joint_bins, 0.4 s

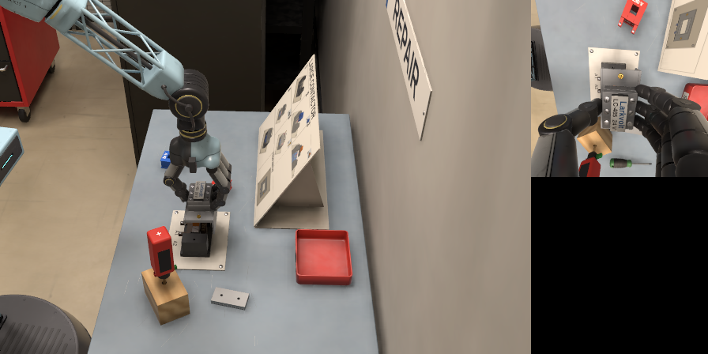R joints -3 26 9 108 -5 44 5, 679 105 158, 3 1 -100, 99 15 3, 46, tips 0 -37 175, 30 33 178, 0 33 178, -30 33 178. Torso joints 514. Base. Camera 998 -977 1186, -11 75 -66, 99 16 1

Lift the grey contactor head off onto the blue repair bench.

132 139 125 117 125 91 123 53 128 128 128 128 128 128 128 128 128 128 128 128 128 128 128 128
